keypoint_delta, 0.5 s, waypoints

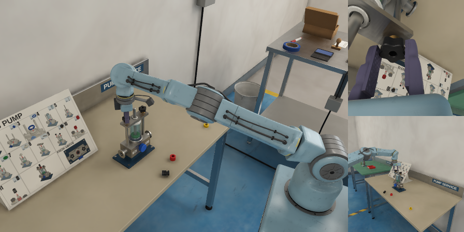R -146 737 967, 1 100 0, 23 -1 -97, 31. Base. Camera 1752, 3 59 80, 100 -5 0

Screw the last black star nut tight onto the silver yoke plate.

R508502504465501494536500502 B500500500
